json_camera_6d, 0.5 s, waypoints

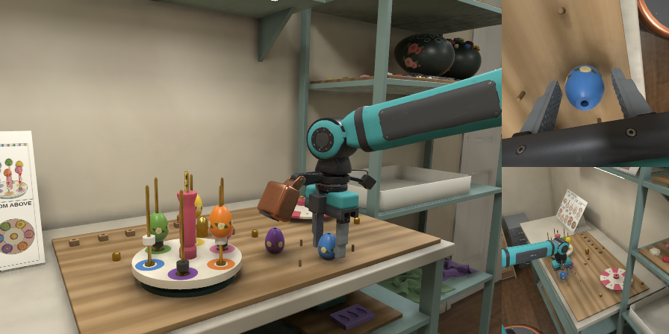R 161 164 764, -1 99 15, 49 14 -86, 58. Base. Camera 318, 1 -99 -16
{"arm": {"position": [0.161, 0.164, 0.764], "rotation": [0.872, -0.068, 0.484, 0.489, 0.139, -0.861], "gripper": 0.058}, "base": [0.000, 0.000, 0.000]}

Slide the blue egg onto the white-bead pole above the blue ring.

{"arm": {"position": [0.161, 0.166, 0.765], "rotation": [0.872, -0.067, 0.485, 0.489, 0.139, -0.861], "gripper": 0.036}, "base": [0.000, 0.000, 0.000]}
